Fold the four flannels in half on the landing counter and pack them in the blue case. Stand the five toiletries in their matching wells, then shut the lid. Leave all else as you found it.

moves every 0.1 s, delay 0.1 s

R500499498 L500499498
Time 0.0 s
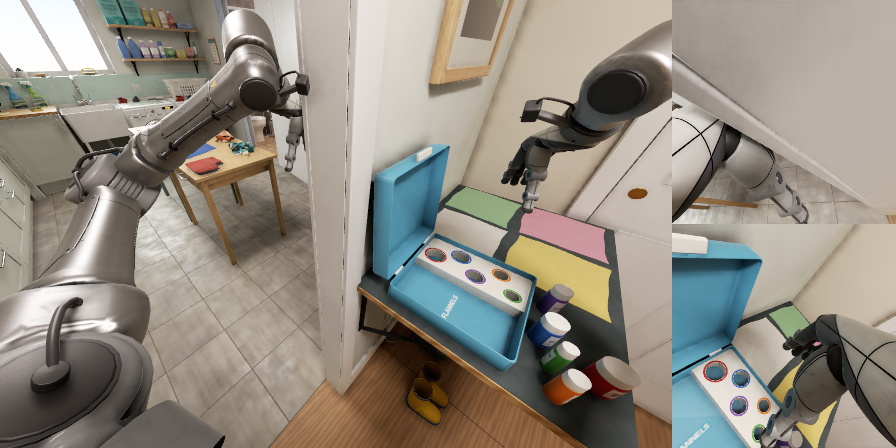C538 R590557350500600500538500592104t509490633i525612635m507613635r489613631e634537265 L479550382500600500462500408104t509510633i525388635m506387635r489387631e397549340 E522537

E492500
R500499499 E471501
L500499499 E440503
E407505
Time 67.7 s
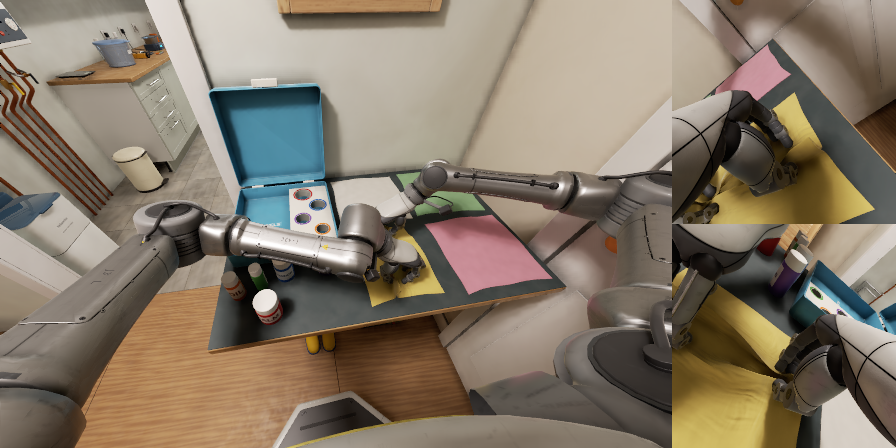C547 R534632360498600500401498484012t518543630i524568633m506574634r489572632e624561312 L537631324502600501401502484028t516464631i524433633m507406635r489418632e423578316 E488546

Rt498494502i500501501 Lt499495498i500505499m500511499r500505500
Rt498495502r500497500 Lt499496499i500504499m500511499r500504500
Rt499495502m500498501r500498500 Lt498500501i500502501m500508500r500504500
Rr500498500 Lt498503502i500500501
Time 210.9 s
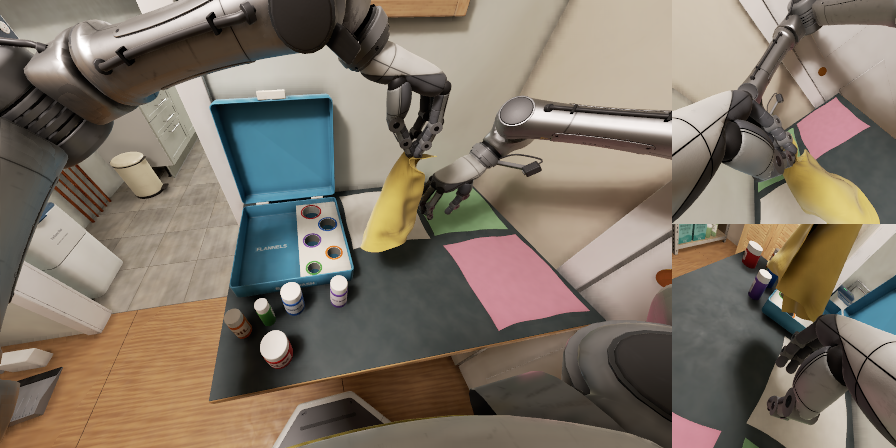C547 R565602356500600500401500484040t514523634i525578635m506579635r489579632e635532293 L527545332516599502403516484000t518451632i525442634m506441635r489446631e411524315 E488546

Lt501486494
Lt501486494
Lt501486494
Lt501486494
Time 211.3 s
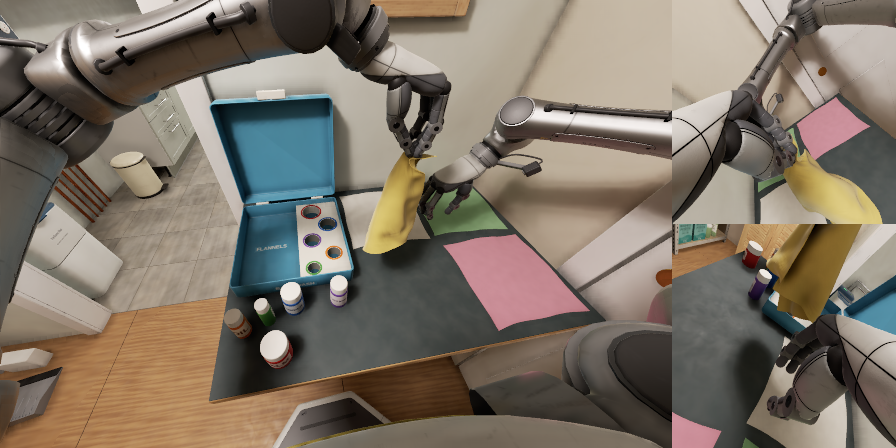C547 R565602356500600500401500484040t514523634i525578635m506579635r489579632e635532293 L527545332516599502403516484000t518451632i525442634m506441635r489446631e411524315 E488546

Lt501486494
Lt501486494
Lt501486494
Lt501486494
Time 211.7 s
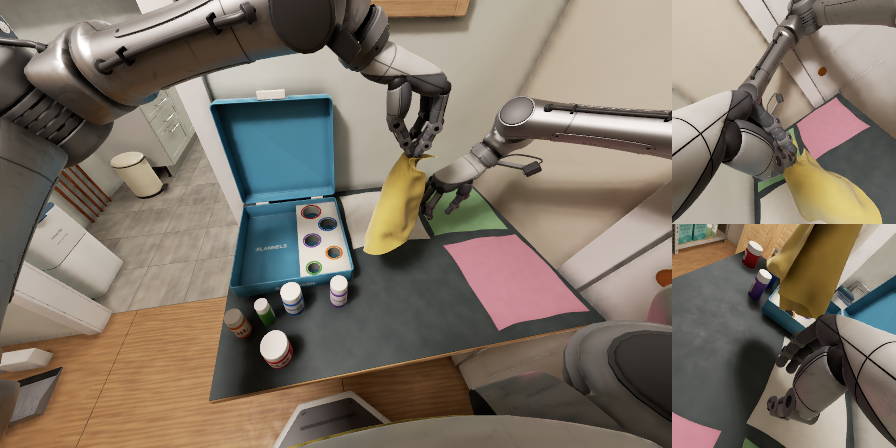C547 R565602356500600500401500484040t514523634i525578635m506579635r489579632e635532293 L527545332516599502403516484000t518451632i525442634m506441635r489446631e411524315 E488546

Lt501486494
Lt501486494
Lt501486494
Lt501486494
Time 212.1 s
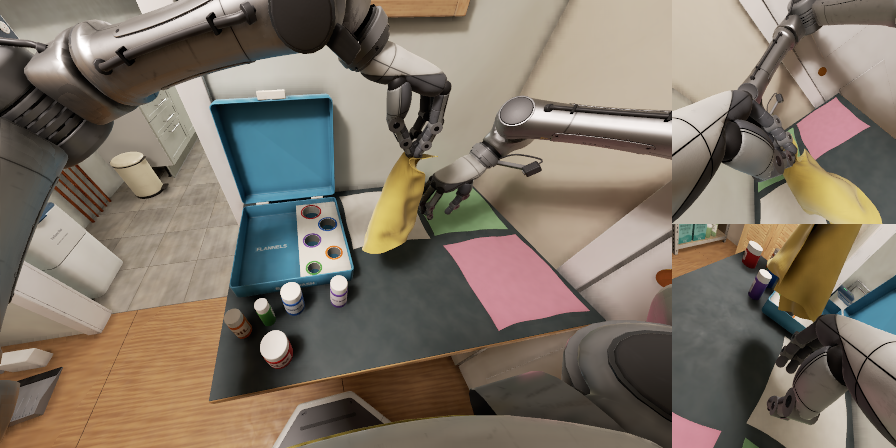C547 R565602356500600500401500484040t514523634i525578635m506579635r489579632e635532293 L527545332516599502403516484000t518451632i525442634m506441635r489446631e411524315 E488546

Lt501486494
Lt501486494
Lt501486494
Lt501486494
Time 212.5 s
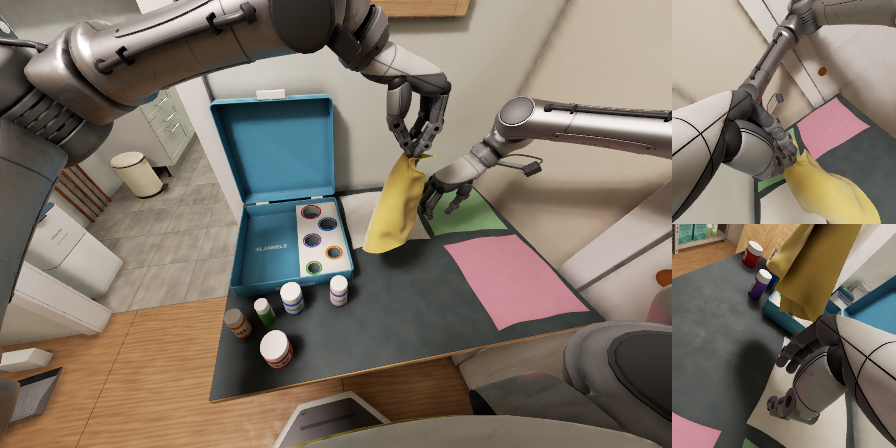C547 R565602356500600500401500484040t514523634i525578635m506579635r489579632e635532293 L527545332516599502403516484000t518451632i525442634m506441635r489446631e411524315 E488546

Lt501486494
Lt501486494
Lt501486494
Lt501486494
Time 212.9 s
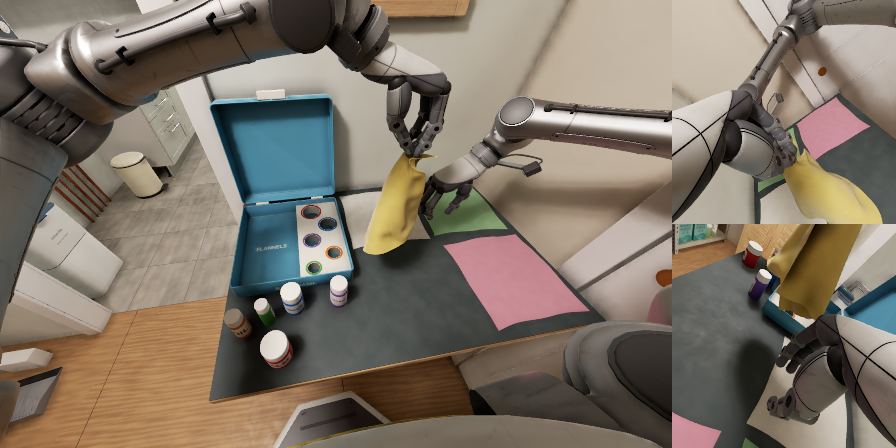C547 R565602356500600500401500484040t514523634i525578635m506579635r489579632e635532293 L527545332516599502403516484000t518451632i525442634m506441635r489446631e411524315 E488546

Lt501486494
Lt501486494
Lt501486494
Lt501486494
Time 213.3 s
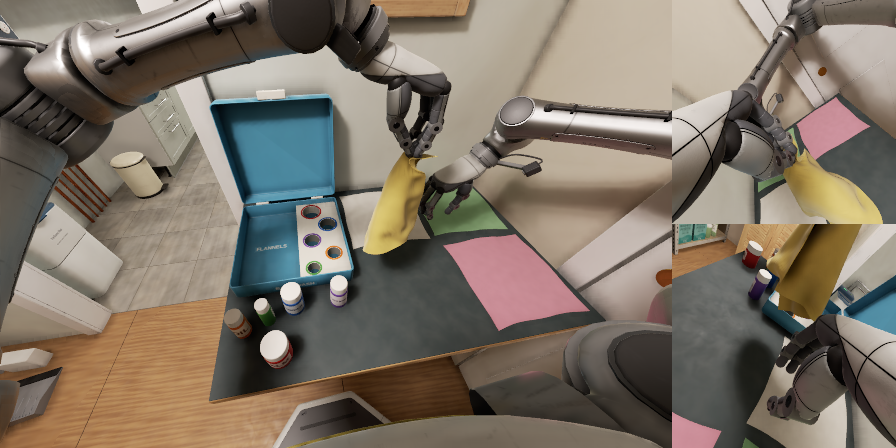C547 R565602356500600500401500484040t514523634i525578635m506579635r489579632e635532293 L527545332516599502403516484000t518451632i525442634m506441635r489446631e411524315 E488546

Lt501486494
Lt501486494
Lt501486494
Lt501486494
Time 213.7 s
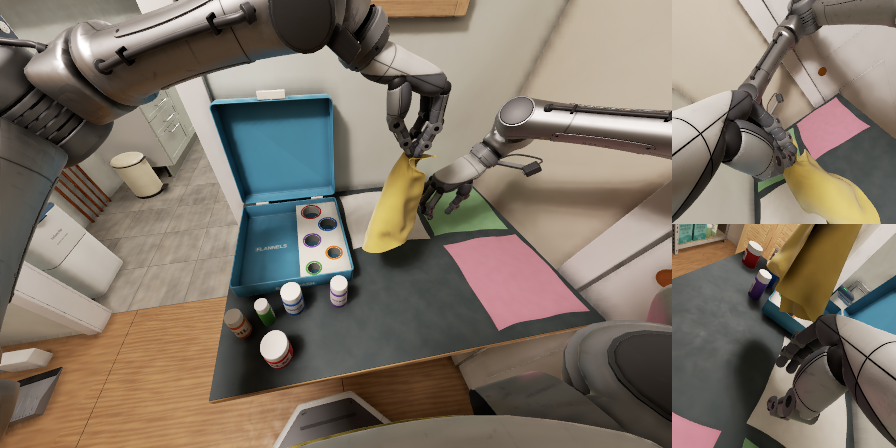C547 R565602356500600500401500484040t514523634i525578635m506579635r489579632e635532293 L527545332516599502403516484000t518451632i525442634m506441635r489446631e411524315 E488546

Lt501486494
Lt501486494
Lt501486494
Lt501486494
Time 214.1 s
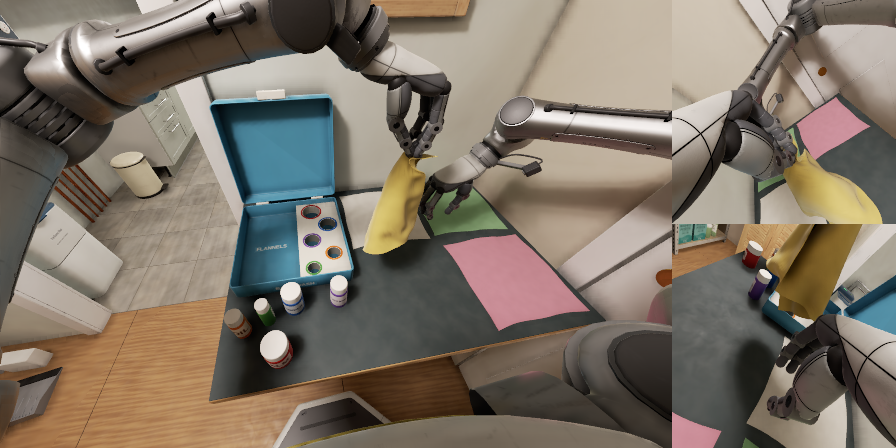C547 R565602356500600500401500484040t514523634i525578635m506579635r489579632e635532293 L527545332516599502403516484000t518451632i525442634m506441635r489446631e411524315 E488546

Lt501486494
Lt501486494
Ri500499500m500499500r500498500 Lt501486494
R498498499t500501500m501500500 L498499499500498499500t501486494
R497496500499502501500t500508499i500496499m500498499 L497499500500496500500t501486494
R494494502497504502500t500502500i500499500m500498500 L496498502500494500500t501486494
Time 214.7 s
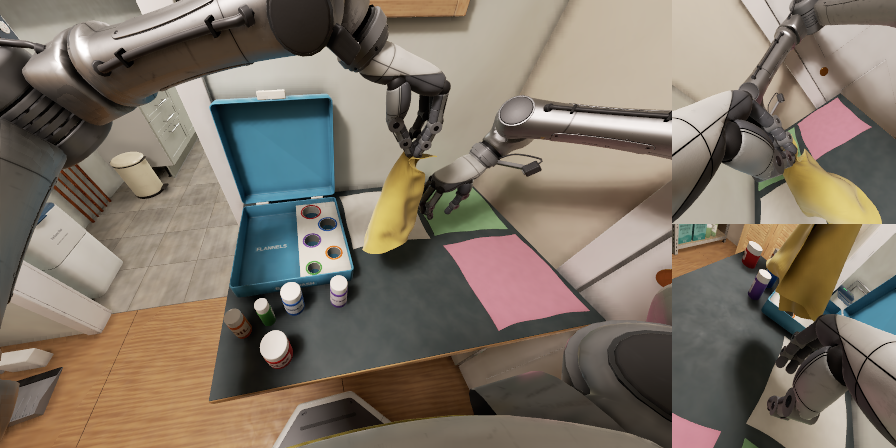C547 R565602357500600499401500484038t514523634i525577635m507578635r489577631e635532293 L527545332517599502403517482000t518451632i525442634m506441635r489446631e411524314 E488546

R493493503496505502500t500504500i500497500 L496497503500492500500t501486494
R491493504494506502500t500498501i500501501m500501501 L495497503500490500500t501487494
R490492505494507502500i500501500m500500501 L495496503500489501500t501487494
R489491505494507503500 L494496504500488501500t501486494
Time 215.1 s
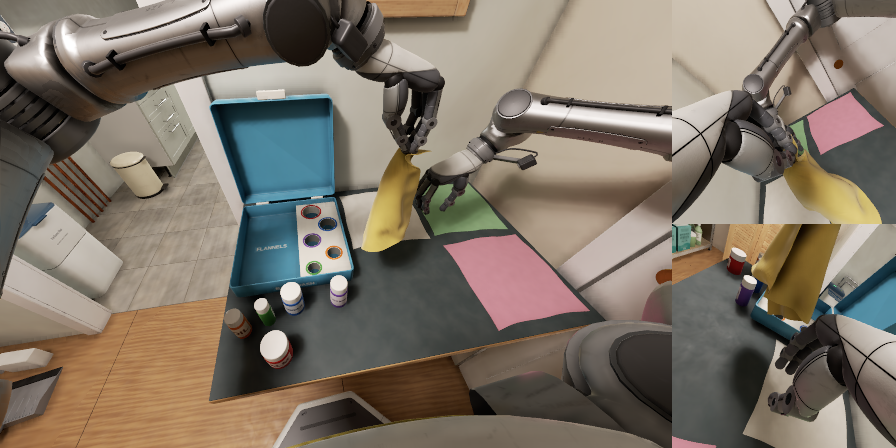C547 R562599358496600492400496493034t515526634i525576636m507577635r489577631e634533295 L526544334516599504406516469000t518451632i525442634m506441635r489446631e409522313 E488546

R490490505494507503500t500499500m500499500 L494497505500487500500t501486494
R490491505493507503500 L494497505499487500500t501487494
R489491505493508503500 L494496504499488501500t501487494
R490491505494508503500 L494496505500488501500t501487494
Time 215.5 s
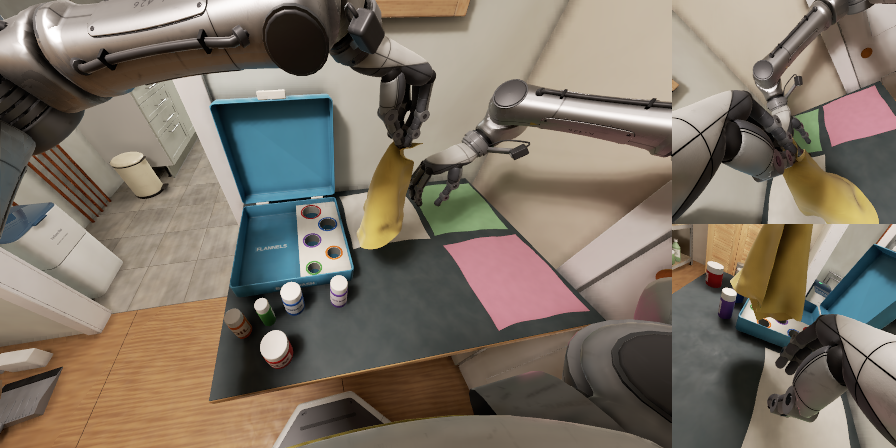C547 R557595361490598482401491504035t514525634i525576635m507577636r489577631e632533299 L523543337514599505414515451000t518451632i525442634m506441635r489446631e408518312 E488546

R490491505494507503500 L495496504500487500500t501487494
R490491504494507503500 L494497504500487500500t501487494
R490491505494508502500 L494497505500488501500t501487494
R489491505493508502500 L494497505499488501500t501487494
